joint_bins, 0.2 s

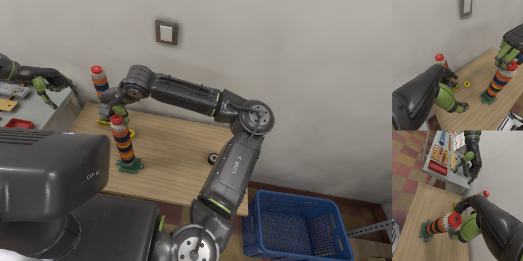R joints 106 23 -84 109 93 -62 25, 390 66 336, 0 0 -100, 42 91 0, 52, tips 15 13 124, 24 80 125, 6 81 126, -10 41 66, -21 39 59. L joints 63 74 -40 108 107 -72 22, 437 261 337, -17 -47 -87, -94 34 0, 48, tips 15 -4 125, 15 -90 126, 6 -43 74, -10 -41 66, -22 -39 59. Torso joints 372. Base. Camera -17 -174 868, 61 -3 -79, 11 -99 13

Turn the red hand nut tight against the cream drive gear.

111 124 142 107 162 119 44 139 128 128 128 128 128 128 128 128 128 128 128 128 128 128 128 128 128 128 128 128 128 128 126 128 128 128 128 128 128 128 128 128 128 128 128 128 128 128 128 128 128 128
